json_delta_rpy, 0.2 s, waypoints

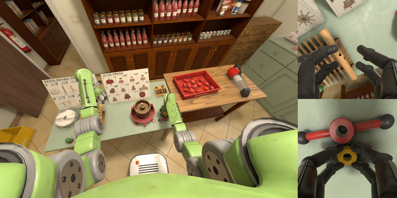R 489 -194 14, 0 0 -100, 8 100 0, 12, tips 20 -13 145, 18 14 146, -18 15 146, -18 -14 146. L 567 328 208, 0 0 -100, -40 -92 0, 34, tips 19 25 146, 18 -25 147, -18 -25 146, -18 25 146. Base. Head -5 56. Camera 105 -6 862, 55 -5 -83, -10 -100 0

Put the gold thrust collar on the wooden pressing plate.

{"right": {"position": {"x": 1.1, "y": 1.3, "z": 1.4}, "grip": 0.00, "thumb": {"thumb_x": -1.1, "thumb_y": 18.9, "thumb_z": -9.0}, "index": {"index_x": 0.0, "index_y": -28.5, "index_z": -15.3}, "middle": {"middle_x": 0.0, "middle_y": -29.8, "middle_z": -15.5}, "ring": {"ring_x": 0.0, "ring_y": 29.5, "ring_z": -15.4}}, "left": {"position": {"x": 0.0, "y": -0.1, "z": 0.0}, "thumb": {"thumb_x": 0.0, "thumb_y": 0.1, "thumb_z": 0.0}, "index": {"index_x": 0.0, "index_y": 0.4, "index_z": 0.0}, "middle": {"middle_x": 0.0, "middle_y": -0.1, "middle_z": -0.1}, "ring": {"ring_x": 0.0, "ring_y": 0.1, "ring_z": -0.1}}, "base": {"forward": 0.1, "left": 0.0, "turn_left": 0.0}, "head": {"pan": 0.2, "tilt": 0.0}}
